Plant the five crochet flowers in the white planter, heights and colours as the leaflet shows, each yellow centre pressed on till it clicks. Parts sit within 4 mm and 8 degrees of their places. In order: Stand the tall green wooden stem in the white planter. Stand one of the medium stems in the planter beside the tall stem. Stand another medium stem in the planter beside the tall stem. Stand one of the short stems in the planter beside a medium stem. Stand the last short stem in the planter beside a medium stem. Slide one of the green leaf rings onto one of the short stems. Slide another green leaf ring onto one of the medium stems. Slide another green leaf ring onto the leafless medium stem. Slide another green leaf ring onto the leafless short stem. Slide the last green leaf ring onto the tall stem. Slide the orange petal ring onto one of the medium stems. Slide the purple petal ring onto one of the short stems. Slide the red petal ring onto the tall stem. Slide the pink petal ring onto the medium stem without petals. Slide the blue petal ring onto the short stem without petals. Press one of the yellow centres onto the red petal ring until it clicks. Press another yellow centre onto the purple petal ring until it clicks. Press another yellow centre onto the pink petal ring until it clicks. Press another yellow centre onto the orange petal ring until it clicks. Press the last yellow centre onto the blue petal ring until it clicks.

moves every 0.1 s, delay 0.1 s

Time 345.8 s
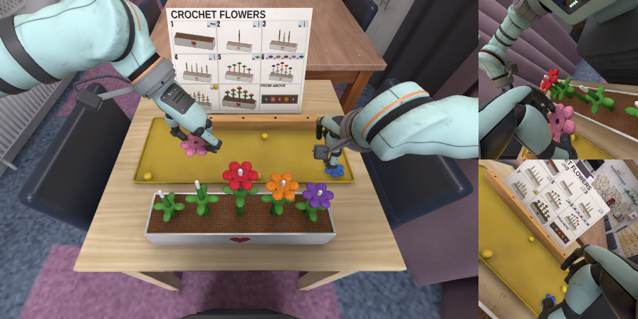C554 R546590318501600500500500600033t513508592i513571593m505536562e617540273 L484574307502600507411499545024t513486590i513435591m505462554e399539284 E500540

R518523511501517500500 L501496469
R518522510501517500500 L500499481497502501500
R519522510500518500500 L500500491
R519523510500518500500 Lt501497500i500503499
R519522510501517500500 Lt501498500i500502499m500500501
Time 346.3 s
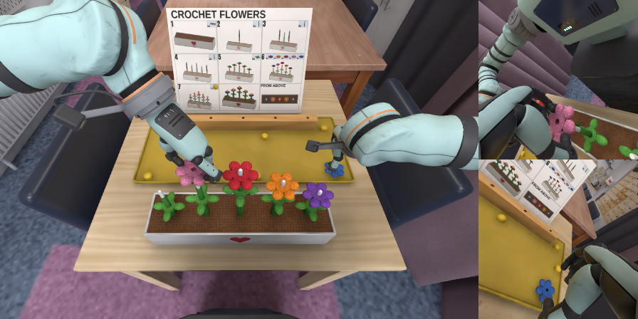C554 R556604324500600499533501594033t513508592i513571593m505536562e617546274 L485572293500600501413499550024t513486590i513435591m505462554e398536282 E500540

R519522510500517500500 Lm500501502
R518520509500516500500 Li500502500
R515517508501514499500
R511512506501511499500
R506507503500507500500
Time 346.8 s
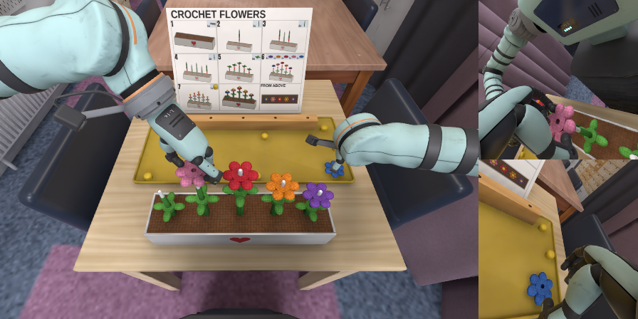C554 R566616330500600499561500579033t513508592i513571593m505536562e615552276 L485572293500600500413499550024t513486591i513435591m505463556e398536282 E500540

R503502500 L499498498
hold
hold
hold
hold
